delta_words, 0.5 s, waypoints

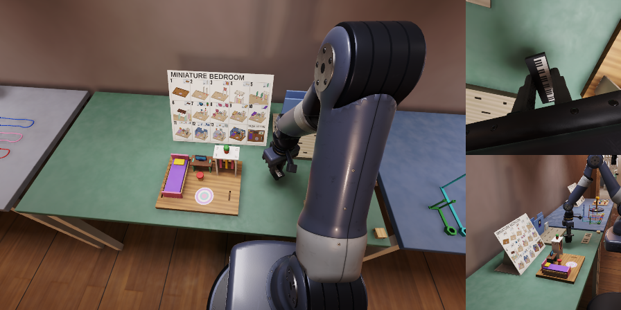R 157 676 411, 1 100 0, -90 1 -44, 25. Base. Head 5 55. Camera 787, 0 82 57, 100 0 0

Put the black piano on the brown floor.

R left 128 down 4 near 52 cw 24 tipleft 1 close 25 B500500500
